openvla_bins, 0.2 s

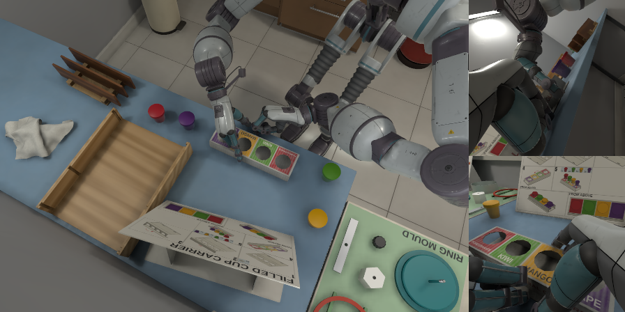R 31 -56 1033, 52 53 67, -22 84 -49, 87, tips 21 -14 152, 22 133 151, 9 55 93. L 79 -77 1061, -60 62 51, 79 37 48, 0, tips 30 -54 100, 26 -60 154, 8 -54 93. Camera 1735, -1 -40 -92

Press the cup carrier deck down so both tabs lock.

128 128 129 128 128 128 183 128 128 128 128 128 128 128 128 128 128 128 128 128 128 128 0 128 128 128 128 128 128 128 128 128
